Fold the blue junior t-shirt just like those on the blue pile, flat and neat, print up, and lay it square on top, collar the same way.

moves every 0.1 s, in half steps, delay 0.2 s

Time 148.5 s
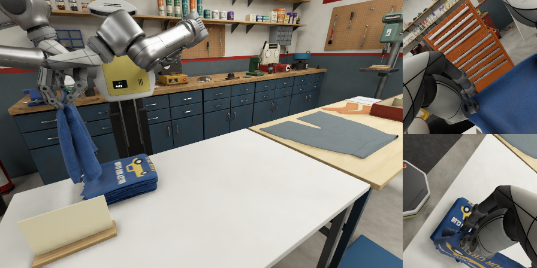C524 R396531398470594484583534545002t517543634i526560635m506562636r488556631e308495399 L414531365470594484583534545001t518455633i525437636m506438636r489445631e494485458

R450506475496500511500t503529487 L450506477494500511500t503475488
R450512473493500509500t503529487i498483493m500488495 L450514473494500511500t503475488
R450520473493500509500t503529487r500498500 L450520473493500509500t503475488
R454528476493500509500t503530487 L454528476495498509500t503475488
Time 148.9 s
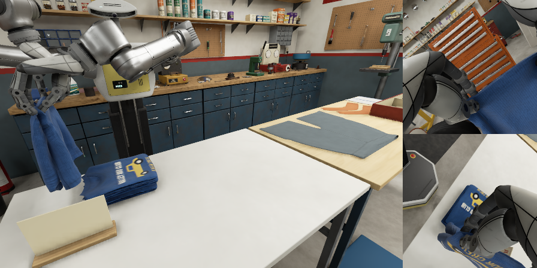C524 R384532392463591481580541544002t517543634i524560635m506561636r488555632e302494403 L402532359463591480580542543001t518454633i525437636m506438636r489446631e486492453

R463534483495500509500t504530486 L463532483495498509500t503475488
R478536491497500507500t504530486m498487494 L478538491t503475488
R490538498497500505500t504530486 L490540498496500503500t503475488
R496542501t504530486 L496542501t503475488
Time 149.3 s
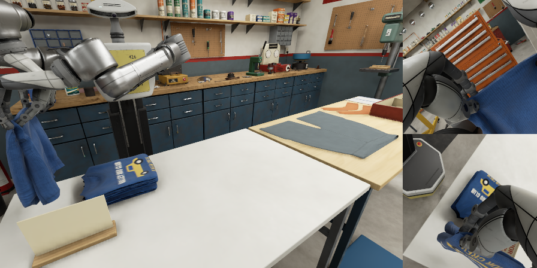C524 R375538386459588478578547542002t517542634i526559635m508562637r488555632e296495406 L393538354458588478577548542001t518454633i525437636m506438636r489446631e477503449

R498542502t504530486 L498542502498500502500t503475488
R498538502t504530486 L496538503t503475488
R499530504t504530486 L499530504t503475488
R501520504t504530486 L501518504t503475488
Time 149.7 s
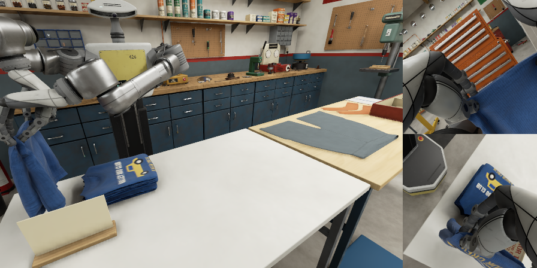C524 R374549385457587477577549542001t517542634i526559635m506561637r488555632e295498407 L391549353456587477576550541001t518454633i525437636m506438636r489446631e474511449

R501510504t504530486 L501510506t503475488
Rt504530486 Lt503475488
Rt504530486 Lt503475488
Rt504530486 Lt503475488
